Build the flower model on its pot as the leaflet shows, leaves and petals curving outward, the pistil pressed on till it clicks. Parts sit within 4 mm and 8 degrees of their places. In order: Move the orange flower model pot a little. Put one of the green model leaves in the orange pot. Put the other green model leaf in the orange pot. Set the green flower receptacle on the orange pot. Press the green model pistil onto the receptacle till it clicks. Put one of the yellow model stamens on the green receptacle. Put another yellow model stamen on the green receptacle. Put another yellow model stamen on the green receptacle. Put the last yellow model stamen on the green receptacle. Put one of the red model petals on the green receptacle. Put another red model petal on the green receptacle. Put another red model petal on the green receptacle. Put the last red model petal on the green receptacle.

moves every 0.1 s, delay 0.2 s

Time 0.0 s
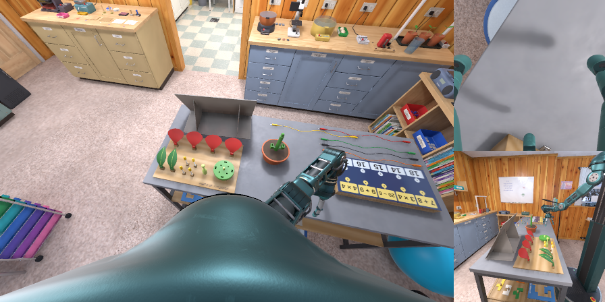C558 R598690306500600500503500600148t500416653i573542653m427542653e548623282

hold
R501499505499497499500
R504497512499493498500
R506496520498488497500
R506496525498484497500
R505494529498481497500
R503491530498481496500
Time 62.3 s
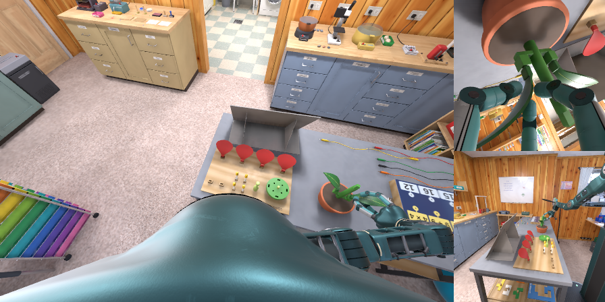C558 R636667296485560579442430542022t500479652i516509651m485509651e568615251

R502497492
R505493484
R508488476
R509485471t500502500i499499500m501499500
R507479470502504502500t500503499i497498499m504497498
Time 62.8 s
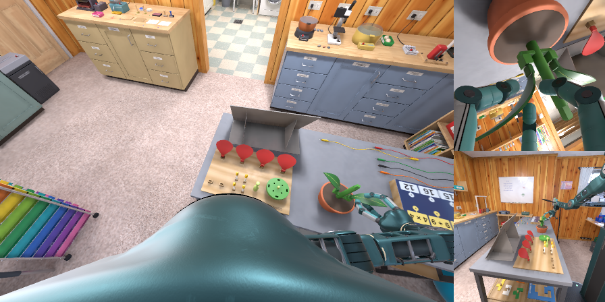C558 R637665292485560579442430542029t500477652i520511652m480511652e569614250

R502475473504509504500t500501500i499499500m501499500
R495475487507516508500t500503499i496498499m504498498
R488478502510521510500t500507497i492495496m508495496
R485481513512524512500t500499501i501500501m499501501
R485484516512524513500
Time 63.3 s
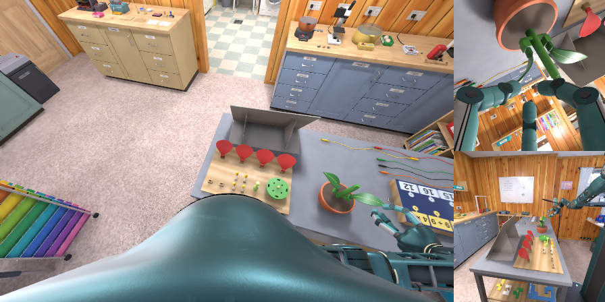C558 R639653281495553585455423545022t500480652i517510651m484509651e569615243

R486486517512524514500
R487488517512524514500
R487490516511523515500
R487492515511523516500
R487494514510523516500
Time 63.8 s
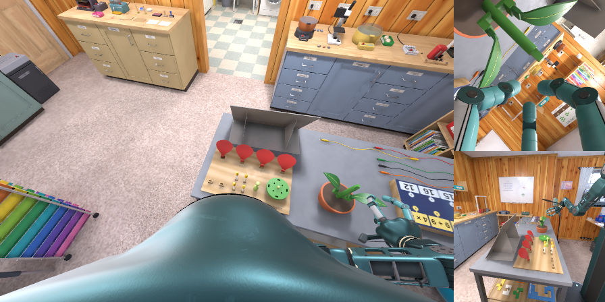C558 R632645289524537590494408540026t500479653i518510652m482510653e556628244

R486496513510523516500
R486498512510522516500
R486500511509522517500
R484502510508522518500
R483503510508522518500
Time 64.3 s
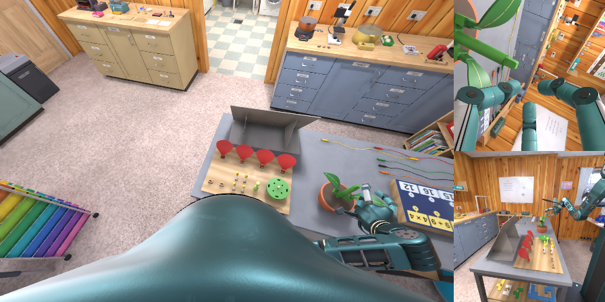C558 R625643296552534579537408515026t500479653i518510652m482510653e543637248

R482506509508522519500
R480507509507522519500
R479509508506522519500
R477511508506521520500
R476512508506521521500
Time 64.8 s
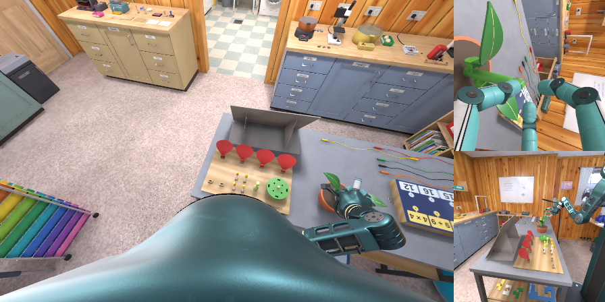C558 R617645300566544561563424487026t500479653i518510652m482510653e535640251

R474513508505521521500
R472514508504521521500
R470515509504520521500
R469515509503520522500
R468515509502520522500
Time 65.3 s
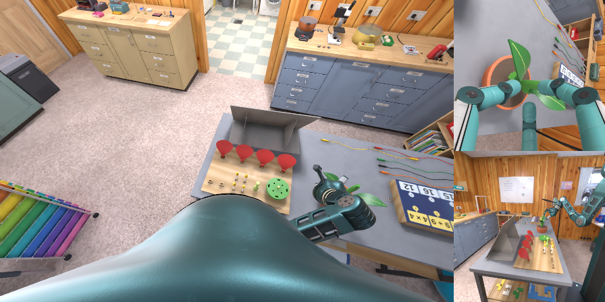C558 R603653303565564540575452454026t500479653i518510652m482510653e527643253

R467515509502520522500
R465515510501520523500
R464515511500519523500
R464515512500519523500
R464516512499519523500
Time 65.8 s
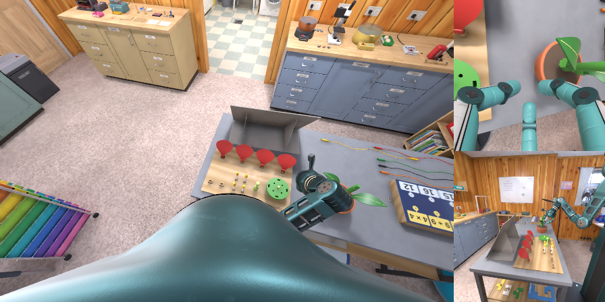C558 R583662308544588520564485425026t500479653i518510653m482510653e522644256

R465516512498519523500
R467518513498518522500
R471521513498515520500
R480523510498510514500
R490522505499506508500
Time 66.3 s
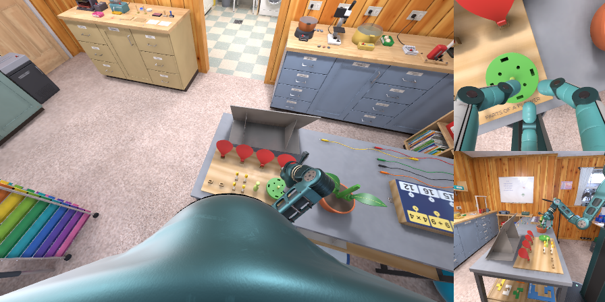C558 R565672315511599507539503408026t500479653i518510653m482510653e519645258

R496515501
R499506500
hold
R501499500500500500500
R501500500
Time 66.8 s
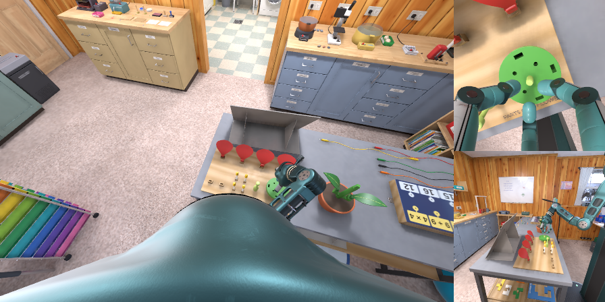C558 R562678316504600506533504406026t500479653i518510653m482510653e518645258

R500507500
R500515500
R500519500
R500519500
R500517500
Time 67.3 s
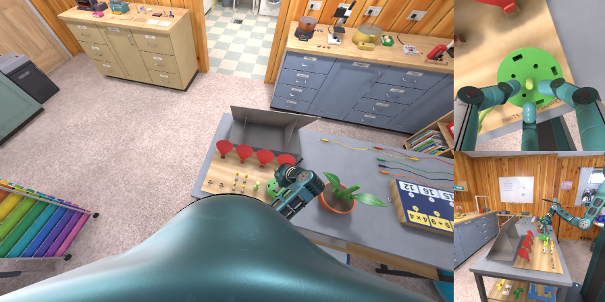C558 R562682316503600506533504406026t500479653i518510653m482510653e517645257

R500513500
R500507500
hold
hold
Rt500504500i498499500m503499500
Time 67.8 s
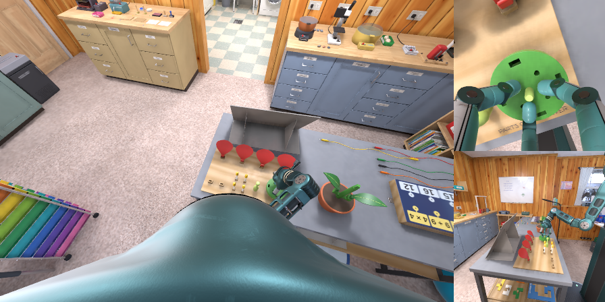C558 R562688316504600506533504406026t500479653i518510653m482510653e516646256

Rt500506500i496497500m504497500
Rt500506500m505497500
Rt500506500i495497500m505497500
Rt500506500i495497500m505497500
Rt500506500i495497500m505497500
Rt500501500i495497500m503498500
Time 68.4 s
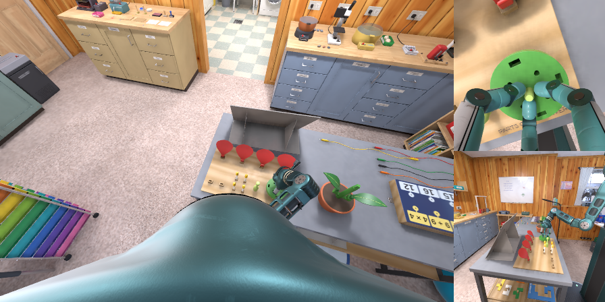C558 R562688316504600506533504406013t500486653i513508653m487507653e516646256

Rt500506497i494497497m506496496
Rt500515492i484491489m517490489
Rt500522486i475486480m526485480
R500499500t500518490i480488486m521488486
R500496500
R500493500m521488486
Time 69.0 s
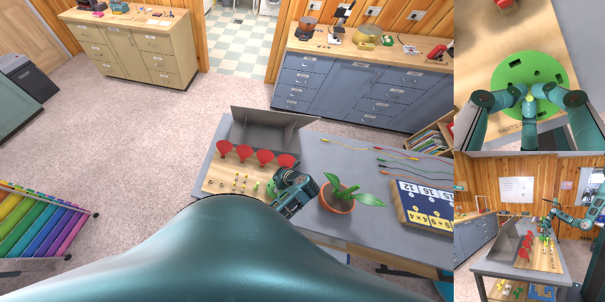C558 R562688316504600506533504406006t500490652i510506652m490506652e516646256

R500490500
R500488500
R500486500i479488485m522487484
R500485500t500520488i477487483m525485482
R500487500t500522486i474485480m527484479
